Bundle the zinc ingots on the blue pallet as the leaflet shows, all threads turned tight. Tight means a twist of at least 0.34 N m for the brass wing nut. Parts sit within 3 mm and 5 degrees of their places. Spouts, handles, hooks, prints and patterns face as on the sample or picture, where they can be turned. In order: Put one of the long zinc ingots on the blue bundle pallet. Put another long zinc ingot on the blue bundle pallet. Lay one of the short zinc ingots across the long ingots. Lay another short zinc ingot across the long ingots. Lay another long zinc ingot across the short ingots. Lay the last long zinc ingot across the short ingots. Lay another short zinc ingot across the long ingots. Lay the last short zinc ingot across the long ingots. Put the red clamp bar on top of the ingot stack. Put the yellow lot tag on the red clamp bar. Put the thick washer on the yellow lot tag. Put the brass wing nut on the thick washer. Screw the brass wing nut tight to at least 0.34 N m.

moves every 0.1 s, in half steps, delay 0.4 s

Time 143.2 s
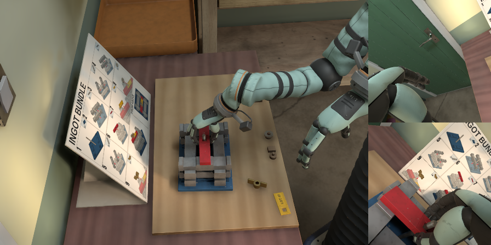C548 R502716422498600501400498502023t513521604i518557605m504557605e587695459 L552644356500600500584500553081t513510603i518411604m503410605e626582318

Rt500498500i500502500m500503500
Rt500494500i500505500m500505500
Rt500496500
hold
hold
hold
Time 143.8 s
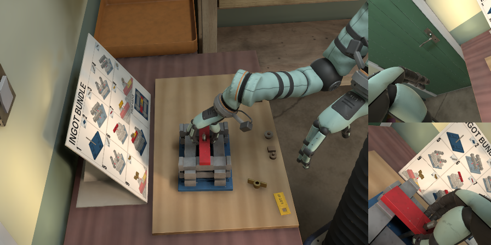C548 R502716422498600501400498502033t513516605i518562605m504562605e587695459 L552644356500600500584500553081t513510603i518411604m503410605e626582318

hold
R503496501
hold
R503494501
R502482499
R504468498
R504454498
R504444500
R504448500
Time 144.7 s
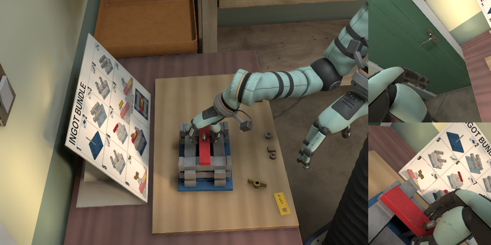C548 R502715422498600501400498502036t513515605i518564605m504564605e587695459 L552644356500600500584500553081t513510603i518411604m503410605e626582318

R502458499e484492490
R502476499
hold
hold
hold
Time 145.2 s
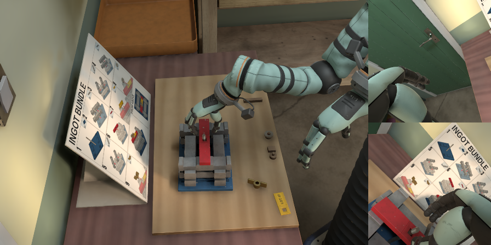C548 R503703422498600501400498502036t513515605i518564605m504564605e584693454 L552644356500600500584500553081t513510603i518411604m503410605e626582318

Rt500499500i500501500m500499500
Rt500494501i499507501m500491496
Rt500485501i497516501m500479482
R503496501t500478499i496522499m501474465
Rt500480498i496518497m502482466
Rm501493475
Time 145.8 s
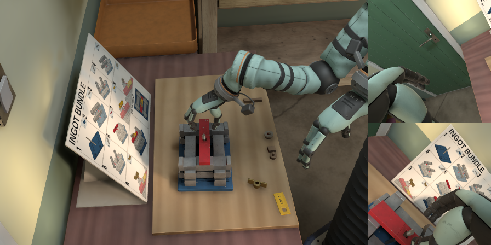C548 R503702422498600501400498502037t513514605i518565606m504562605e583693454 L552644356500600500584500553081t513510603i518411604m503410605e626582318

Rm500498491
Rm500499495
Rm500500497
hold
R510500493500498500500t500505501i500495499
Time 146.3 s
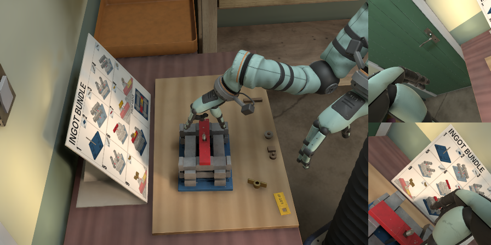C548 R503702422498600501400498502058t513490603i513586605m505537565e583693454 L552644356500600500584500553081t513510603i518411604m503410605e626582318

R521506485t500509500i499489492
R537516472500496500500t500512495i500488490e516508514
R555526459500494500500t500513489i500489487e523512520
R566532449500494500500t500512487i501491492e528512520
R572534443499494498500t500511490i500497495e529512512
R572536443499494498500t500504495i500497498e523510515
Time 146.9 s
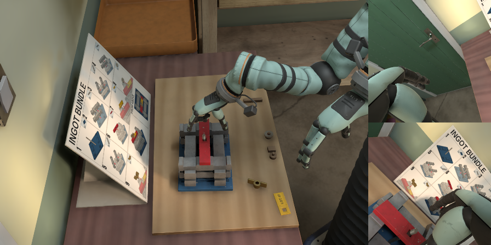C548 R507704419498600501400498500044t513498604i513574600m505537562e586694455 L552644356500600500584500553081t513510603i518411604m503410605e626582318

R573538445499492498500t500503498i500498500e526510507
R572536443499492498500t500502499i500498500e521508503
R572536443499492498500t500506499i500496499m500500499e514504502
R570536444499492498500t500501500i500499500m501500500e508502503
R571536446499494498500t501504500i501495499m500500499e505502497
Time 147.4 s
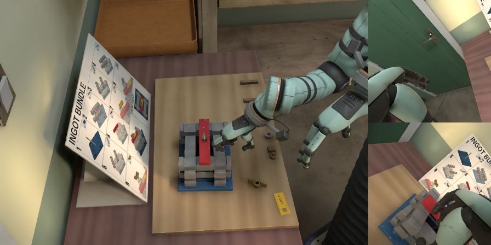C548 R526715404498600501400499494027t513512591i513566591m505537562e594698459 L552644356500600500584500553081t513510603i518411604m503410605e626582318

R567540451499494498500t500499501i500501501m500500501e512504492
R560546454499494498500t500499500e509502491
R545546466499496498500e500500496
R523542484
R507528496
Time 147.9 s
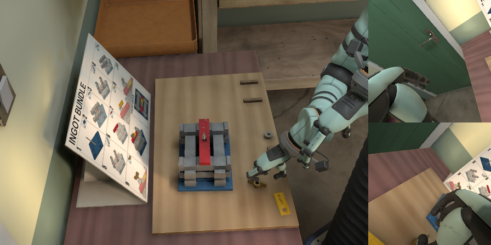C548 R545726389499600501401499487021t513516590i514562591m505537562e598699459 L552644355500600500584500553081t513510603i518411604m503410605e626582318

R502510499
hold
hold
R502508499
R500520500500498500500
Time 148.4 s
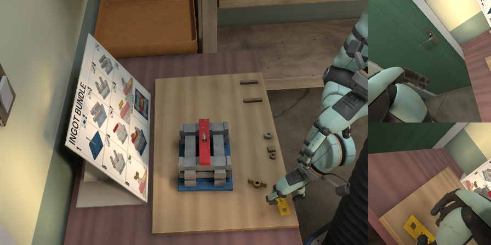C548 R551736384500600501401500485023t513514590i514564592m505537563e598699458 L552644355500600500584500553081t513510603i518411604m503410605e626582318

R500524500
R500524500
hold
R503502501
Rt500502500i500497500
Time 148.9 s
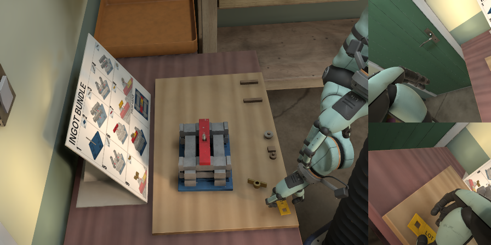C548 R551740384500600501401500484024t513514590i514564592m505537563e597699459 L553644355500600500584500553081t513510603i518411604m503410605e626582318

Rt500504500i500495500
Rt501504500
Rt501503500i501495500
Ri501495500
Rt500502500
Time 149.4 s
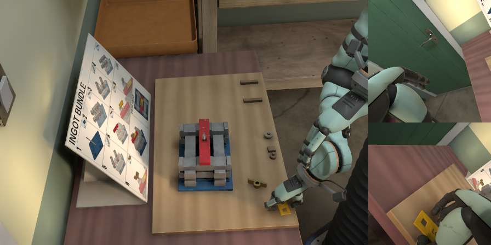C548 R551742384500600501401500484021t513516590i514563591m505537563e597699459 L553644355500600500584500553081t513510603i518411604m503410605e626582318

Rt500503500i500496501
Rt500503500i500496501
Rt500503500i500496501
Rt500499500i500499500
Rt500502499i500498499m500500498
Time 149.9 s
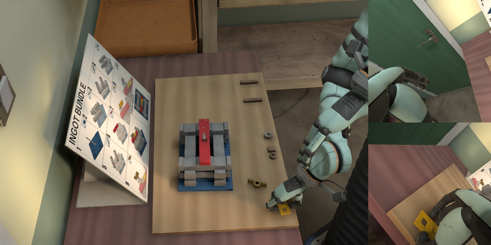C548 R551742384500600501401500484014t514520590i515556591m505537563e597699459 L553644355500600500584500553081t513510603i518411604m503410605e626582318

Rt500503498i500497498m500500497
Rt501504499i501496499
Rm500500497
R500496500t500503499m500500497
R500490500
R502482499
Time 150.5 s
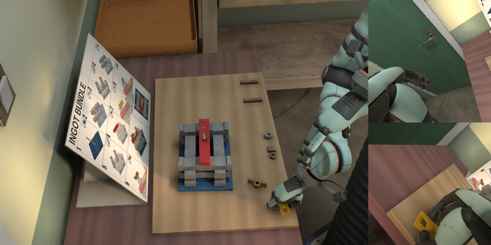C548 R551742384500600501401500484012t514521590i514555591m505537560e597699459 L553644355500600500584500553081t513510603i518411604m503410605e626582318

R503476501m500500497
R501468502
R495450507e496498500
R483432515500502500500e491498500
R460434536500504500500e485494510
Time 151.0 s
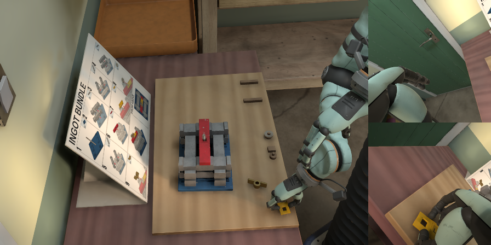C548 R551739384500600501401500484011t514522591i515555592m505537557e597699459 L552644355500600500584500553081t513510603i518411604m503410605e626582318

R436446555500506500500e475490522
R424454563500506500500e467486528
R423458566501506502500e462484531
R424458567501506502500e462482531
R424460567500506500500e461480529
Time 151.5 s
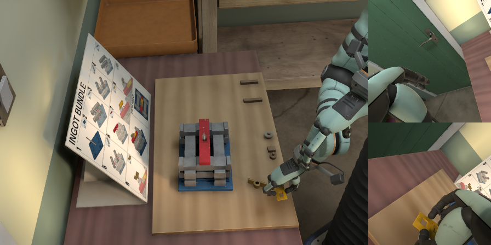C548 R544725390500600500401500486011t514522591i515555592m505537555e594697461 L553644355500600500584500553081t513510603i518411604m503410605e626582318

R423460566500506500500e458476528
R423458566501506502500e457472526
R425460565501506502500e459470525
R430466560501506502500e463470523
R447482547501506502500e473478518
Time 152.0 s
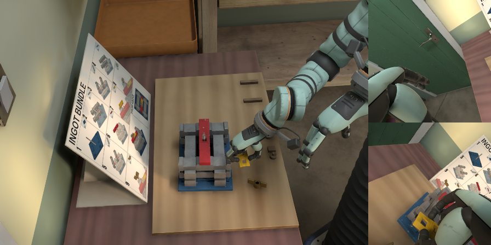C548 R519713410501600500400501493011t514522591i515555592m505537555e584692470 L552644356500600500584500553081t513510603i518411604m503410605e626582318

R468498530
R487502513
hold
hold
R504496498
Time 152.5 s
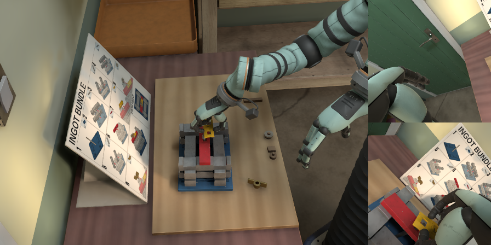C548 R503707423500600500400500497011t514522591i515555592m505537555e575686476 L552644356500600500584500553081t513510603i518411604m503410605e626582318

R502496499498502501500
R502502499488502499500
R503506501479500499500
R503508501473500500500
R503508501475502499500
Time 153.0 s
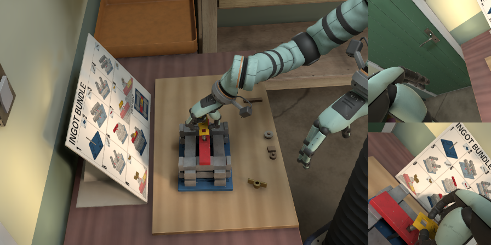C548 R502708424500600500400500497011t514522591i515555592m505537555e575686476 L552644356500600500584500553081t513510603i518411604m503410605e626582318

R503508501484502499500
R504508498
R504506498
R504506498
R502508499
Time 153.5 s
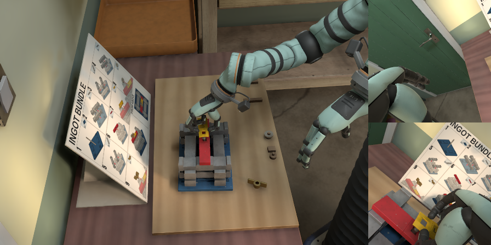C548 R502710424501598481400501499011t514522591i515555592m505537555e579687480 L552644356500600500584500553081t513510603i518411604m503410605e626582318

R503512501
R504514500
R502516499
R502514499
hold
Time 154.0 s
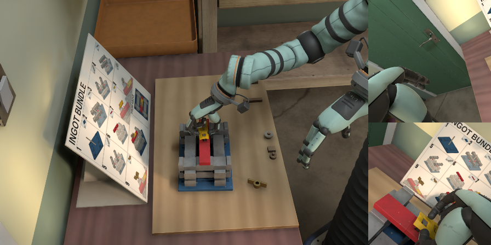C548 R502713424501598479400500499010t514522590i515554591m505537555e580688480 L553644356500600500584500553081t513510603i518411604m503410605e626582318

hold
hold
R502490499
R503478501
R502470499
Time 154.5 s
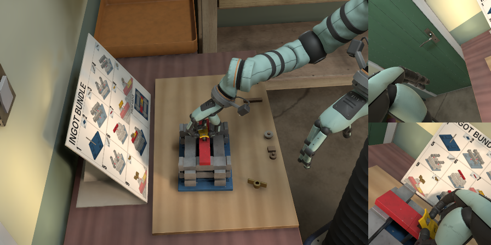C548 R502715424501598479400501499010t515523589i515555591m505537555e581688480 L553644356500600500584500553081t513510603i518411604m503410605e626582318

R502468499
R504478498
hold
hold
Ri500495498m500501499
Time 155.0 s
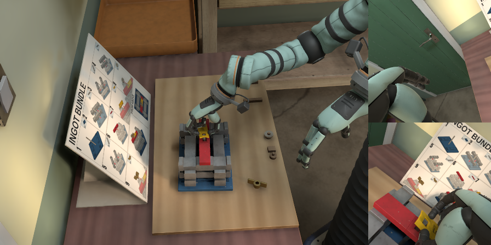C548 R502711424501598480400501499011t514522590i515555592m505537555e580687480 L552644356500600500584500553081t513510603i518411604m503410605e626582318

R503496501503500501500
R502498499511498499500
R501500497521496496500
R501500497527496495500
R504500498525496496500
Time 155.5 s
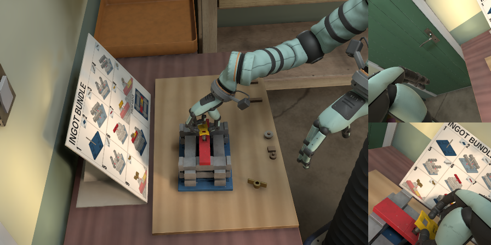C548 R502710424501598480400501499011t514522591i515555592m505537554e579687480 L552644356500600500584500553081t513510603i518411604m503410605e626582318

R504502498514498497500
R502504499
R503506501
R504506500
R504508500
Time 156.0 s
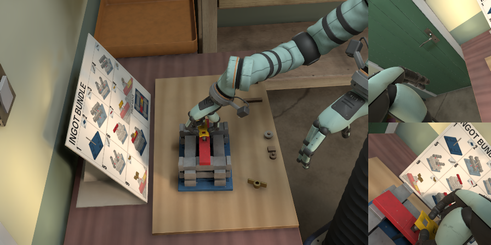C548 R502711424504600499400504496011t514522591i515555592m505538554e575686476 L552644355500600500584500554081t513510603i518411604m503410605e626582318

R502512499
R502514499
R502510499
R502504499
hold
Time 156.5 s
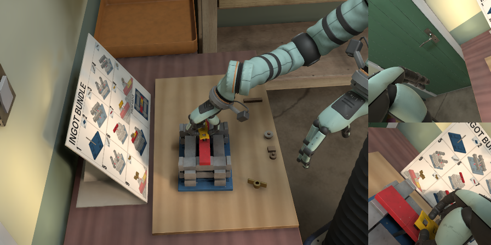C548 R502714424505600499400505496011t514522591i515555592m505538554e576686476 L552644356500600500585500553081t513510603i518411604m503410605e626582318

hold
Rt500501500i500498499
Rt500500501i500499500
Rt500499500i500501500
Rt500498500i500502500
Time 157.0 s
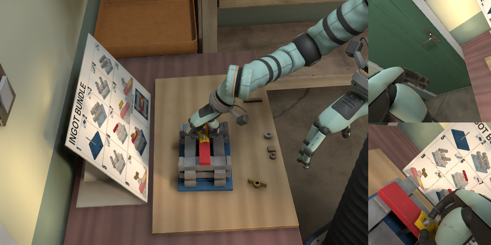C548 R502716424505600499400505496011t514522591i515554591m505538554e576686476 L553644356500600500584500553081t513510603i518411604m503410605e626582318

Rt500497499i500502499
R504498500t500496500i500503500
Rt499494500i499506500m500499503
Rt499497500m500499505
Ri499504500m500499506
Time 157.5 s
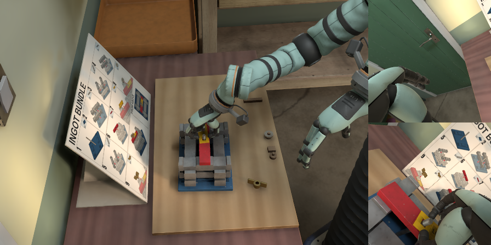C548 R502716424505600499400505496014t514520591i515556591m505538554e576686476 L552644356500600500584500553081t513510603i518411604m503410605e626582318

Rm500500505
Rm500500504
R502496499
hold
hold
